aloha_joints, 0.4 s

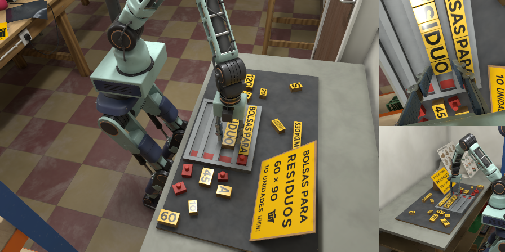R joints -4 38 -38 110 33 43 37, 449 -199 72, 1 0 -100, 100 1 1, 50. Torso joints 364. Base. Camera 558 -835 869, -24 61 -75, 96 28 -8
[-0.074, 0.661, -0.659, 1.919, 0.584, 0.757, 0.644, 0.36, 0.364, 0.000, 0.000, 0.000]

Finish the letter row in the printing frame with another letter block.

[-0.216, 0.643, -0.656, 1.867, 0.532, 0.816, 0.762, 0.43, 0.364, 0.000, 0.000, 0.000]
